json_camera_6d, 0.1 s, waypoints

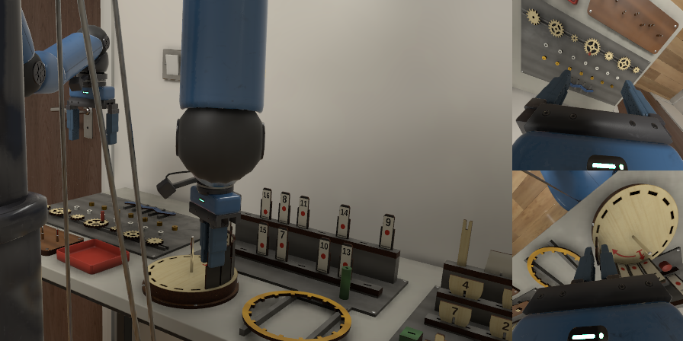R -77 153 969, -5 97 22, -57 -21 79, 16. L -391 -80 1313, -6 97 22, -95 -12 29, 94. Base. Camera 455, 6 -97 -22
{"right": {"position": [-0.077, 0.153, 0.969], "rotation": [-0.819, 0.084, -0.567, -0.571, -0.210, 0.794], "gripper": 0.016}, "left": {"position": [-0.391, -0.080, 1.313], "rotation": [-0.305, 0.192, -0.933, -0.951, -0.119, 0.287], "gripper": 0.094}, "base": [0.000, 0.000, 0.000]}

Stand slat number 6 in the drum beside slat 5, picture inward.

{"right": {"position": [-0.077, 0.153, 0.969], "rotation": [-0.819, 0.085, -0.567, -0.571, -0.211, 0.793], "gripper": 0.016}, "left": {"position": [-0.391, -0.080, 1.313], "rotation": [-0.305, 0.192, -0.933, -0.951, -0.119, 0.287], "gripper": 0.094}, "base": [-0.001, 0.000, -0.001]}
